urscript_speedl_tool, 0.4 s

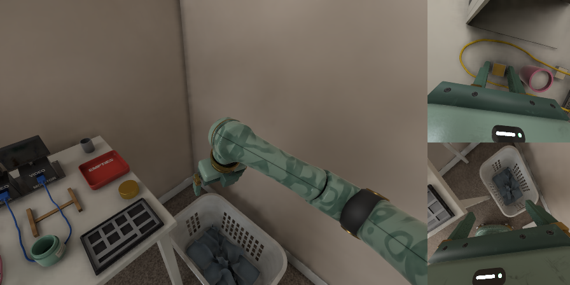R 9 448 374, -12 96 25, 91 0 42, 110. L -643 527 98, -23 94 -25, -73 0 68, 38. Base. Camera 542, 0 62 78, 100 0 0

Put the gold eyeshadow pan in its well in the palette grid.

speedl(in_tool([0.000, 0.000, 0.000, 0.00, 0.00, 0.00]), a=5) # right
rq_move(0) # right
speedl(in_tool([0.006, 0.002, -0.014, 0.00, 0.01, -0.01]), a=5) # left
rq_move(168) # left
set_base([0.000, 0.000, 0.000])
